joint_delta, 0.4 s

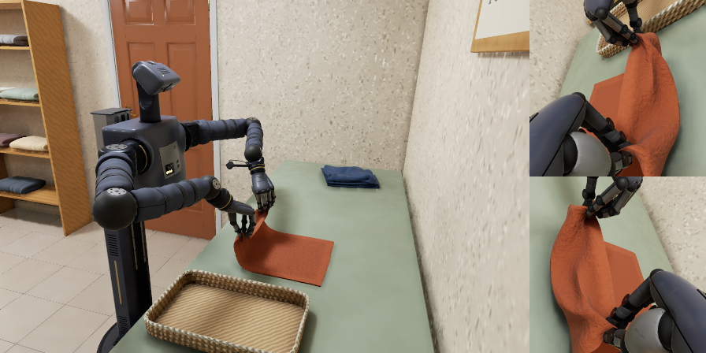R joints 87 58 -99 133 54 -48 33, 435 -108 123, 14 0 -99, 60 79 9, 2, tips 15 36 125, 20 53 126, 5 54 126, -12 47 122, -28 49 109. L joints 89 55 -100 129 62 -45 21, 439 96 123, 14 0 -99, -48 87 -7, 0, tips 16 -37 125, 21 -51 126, 5 -51 125, -12 -47 122, -28 -49 109. Torso joints 661. Base. Camera 784 -1120 691, -25 91 -33, 96 27 2

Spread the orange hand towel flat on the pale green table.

R426506463533418505555498t504536483i500480491m500489495r500501500l500501500 L422511472535423507551500t503467484i498520490m500509495l500500500 T503 B500500500
